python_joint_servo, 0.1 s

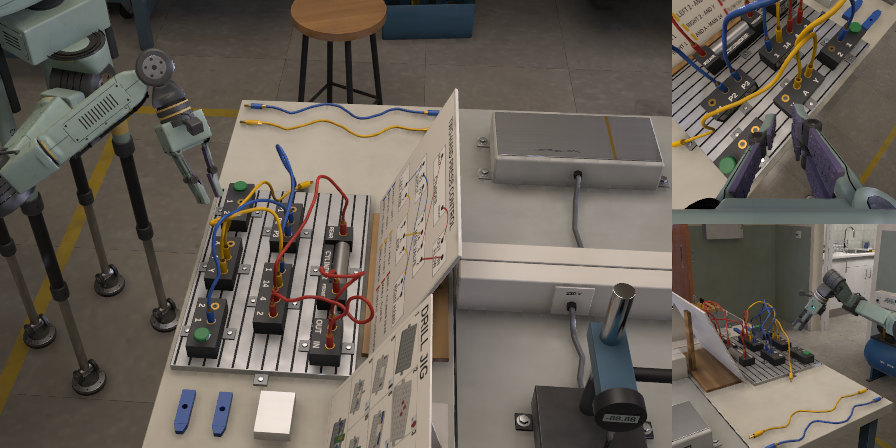R joints 67 90 -55 129 -103 106 69, 680 -70 131, 56 -13 -82, -24 -97 -1, 20. Torso joints 575. Base. Camera 1672 -865 1199, -48 56 -68, 77 64 -2
arm.servo_j([1.168, 1.565, -0.968, 2.256, -1.790, 1.855, 1.196])
arm.gripper.move(0.020)
torso.move(0.575)
base.move(0.000, 0.000, 0.000)

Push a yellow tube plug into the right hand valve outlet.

arm.servo_j([1.056, 1.809, -1.094, 2.095, -1.543, 1.856, 1.565])
